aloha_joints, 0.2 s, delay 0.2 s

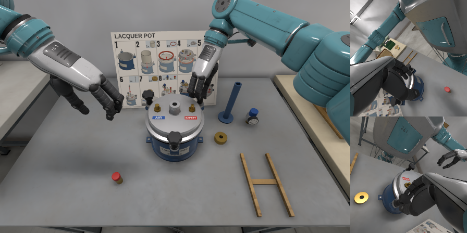R joints 102 9 -89 40 125 -103 -105, 555 -82 949, 0 0 -100, -77 64 0, 29, tips 15 23 124, 21 67 126, 4 65 126. L joints 115 58 -87 116 128 -72 -43, 400 162 1034, 0 0 -100, 18 98 0, 43, tips 16 -18 124, 22 -76 125, 4 -76 125. Torso joints 232. Base. Head 0 50. Camera 177 0 1281, 64 0 -77, 0 -100 0
[2.000, 1.015, -1.513, 2.018, 2.226, -1.258, -0.754, 0.45, 0.016, -0.018, 0.124, 0.022, -0.076, 0.125, 0.004, -0.076, 0.125, 1.786, 0.151, -1.550, 0.694, 2.189, -1.791, -1.827, 0.30, 0.015, 0.023, 0.124, 0.021, 0.067, 0.126, 0.004, 0.065, 0.126, 0.232, 0.000, 0.000, 0.000, -0.002, 0.872]

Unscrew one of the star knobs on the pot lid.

[2.000, 1.014, -1.513, 2.017, 2.225, -1.258, -0.754, 0.45, 0.015, -0.018, 0.124, 0.022, -0.076, 0.125, 0.004, -0.076, 0.125, 1.776, 0.216, -1.535, 0.791, 2.190, -1.710, -1.700, 0.36, 0.015, 0.020, 0.125, 0.021, 0.070, 0.126, 0.004, 0.068, 0.126, 0.232, 0.000, 0.000, 0.000, -0.002, 0.874]
